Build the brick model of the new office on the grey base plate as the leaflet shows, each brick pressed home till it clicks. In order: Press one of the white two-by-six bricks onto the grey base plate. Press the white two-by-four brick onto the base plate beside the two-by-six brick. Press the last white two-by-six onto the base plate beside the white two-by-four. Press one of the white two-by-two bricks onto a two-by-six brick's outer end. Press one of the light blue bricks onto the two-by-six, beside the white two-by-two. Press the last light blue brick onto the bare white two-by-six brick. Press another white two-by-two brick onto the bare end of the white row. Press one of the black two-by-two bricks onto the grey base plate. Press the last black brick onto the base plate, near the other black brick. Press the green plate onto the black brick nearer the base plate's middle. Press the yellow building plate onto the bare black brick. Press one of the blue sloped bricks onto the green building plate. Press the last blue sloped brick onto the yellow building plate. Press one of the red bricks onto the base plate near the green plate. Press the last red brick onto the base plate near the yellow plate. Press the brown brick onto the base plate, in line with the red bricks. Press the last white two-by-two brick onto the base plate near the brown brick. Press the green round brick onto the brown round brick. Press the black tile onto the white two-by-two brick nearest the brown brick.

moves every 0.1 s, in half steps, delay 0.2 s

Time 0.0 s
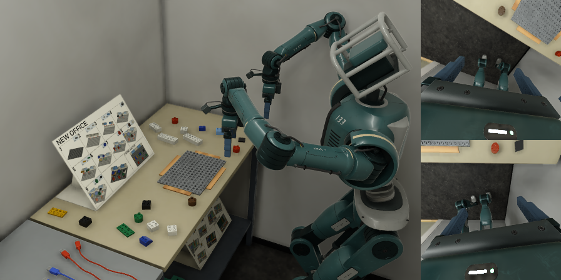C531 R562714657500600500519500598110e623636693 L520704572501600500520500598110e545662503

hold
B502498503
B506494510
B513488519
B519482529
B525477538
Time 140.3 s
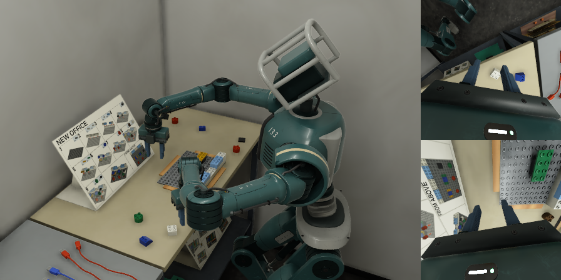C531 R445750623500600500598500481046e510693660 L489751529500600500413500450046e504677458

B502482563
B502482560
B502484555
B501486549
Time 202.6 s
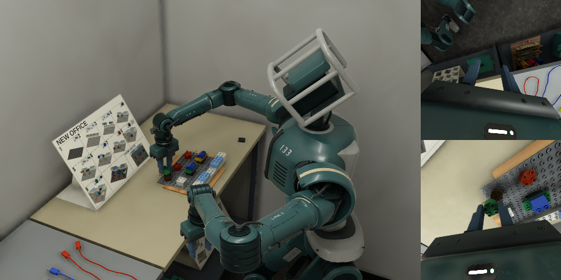C531 R460760617500600499567501574031e525694655 L496751497500600500419500442046e518677428

R500506500
hold
hold
R500502500
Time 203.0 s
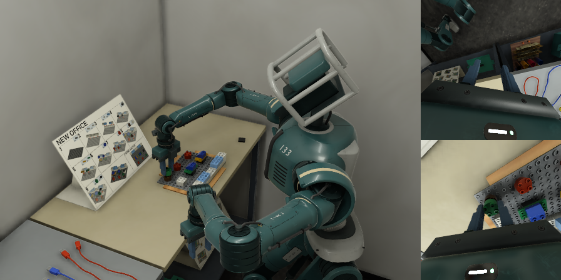C531 R460763619500600500566501575031e525694655 L496751497500600500419500442046e518677428

R502504501
R502506501
R500508500
hold
R501502498501500498500
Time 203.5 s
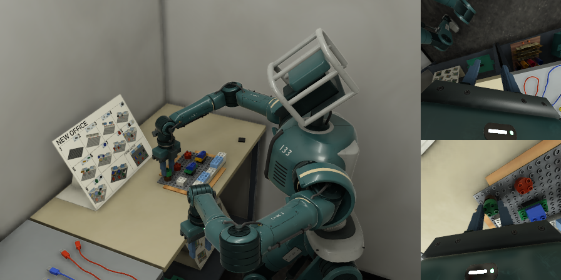C531 R461764619500600500566501575031e525695655 L496751497500600500419500442046e518677428

hold
hold
R500506500
R500510500
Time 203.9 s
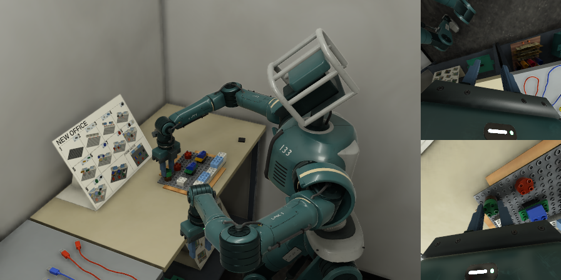C531 R461765619500600500566500575031e525695654 L496751497500600500419500442046e518677428

R500514500
R500518500
R500518500
R500520500
hold
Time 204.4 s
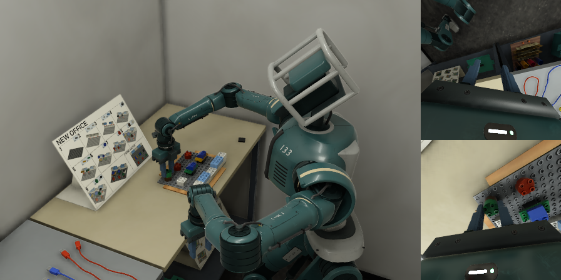C531 R461765619500600500566500575031e524695654 L496751497500600500419500442046e518677428

hold
R502512501
R502506501500498500515
R500504500
hold
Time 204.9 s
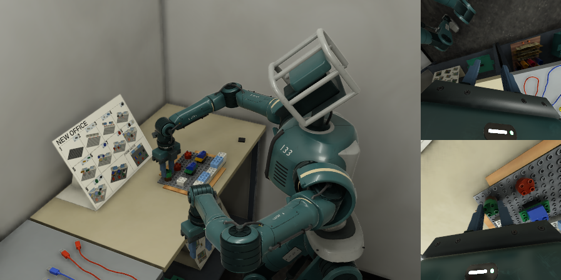C531 R461765619500600500566500575031e525696654 L496751497500600500419500442046e518677428

hold
R500494500
R500476500
R503458503500502500500e504478506
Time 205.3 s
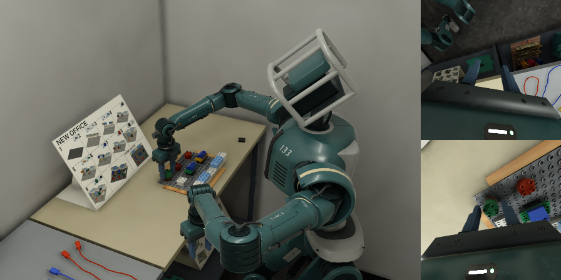C531 R461766619500600500566500575046e525695654 L496751497500600500419500442046e518677428

R518456519500506500500e524474521
R538466538500512500500
R558474558500520500500
R568480569500526500500
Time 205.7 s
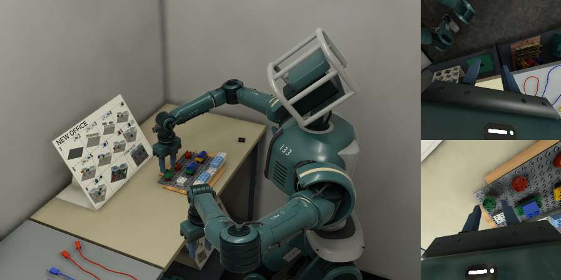C531 R464758621500600500568500573046e530691659 L496751497500600500419501442046e518677428

R573486573500528500500
R573492573498528499500
R573496573499528497500
R575496574501526498500
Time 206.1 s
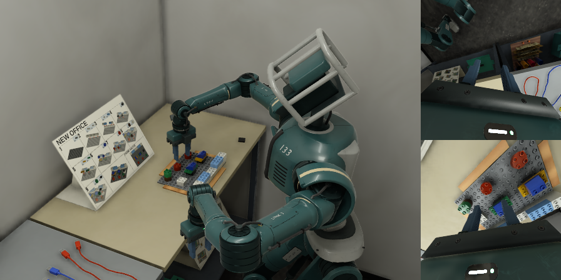C531 R479754636499600500581501559046e549689668 L496751497500600500419500442046e518677428

R575498574501526498500
R573498573500528500500
R575500574500528500500
R575502574500528500500
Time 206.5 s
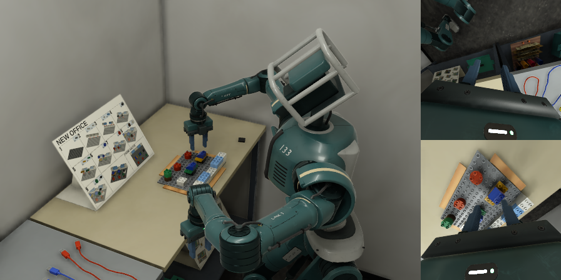C531 R495753652500600500591500541046e569687673 L496751497500600500419500442046e518677428

R575504574501528498500
R573506573501528498500e575496493
R573508573500526500500e573498488
R573510573500526500500e563494486
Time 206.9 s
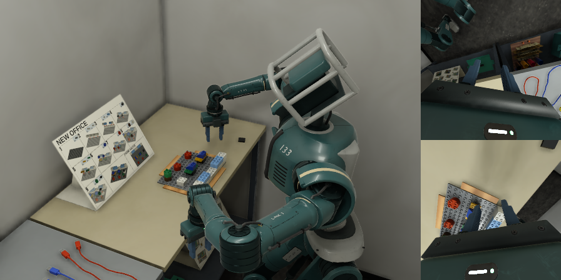C531 R512754669500600500598500520046e587685671 L496751497500600500419500442046e518677428

R573514573501528498500e557496485
R573518573503528499500
R569524567503524499500
R562530559500522500500
